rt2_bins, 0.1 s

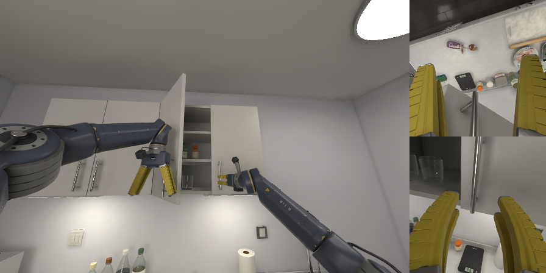R 887 -35 1566, 93 38 0, 38 -93 0, 57. L 598 237 1518, 0 0 -100, 0 100 0, 110. Camera 99 7 1583, 96 9 28, 9 -100 0

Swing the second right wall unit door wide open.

0 142 135 129 128 128 129 158 128 128 128 128 128 128 0
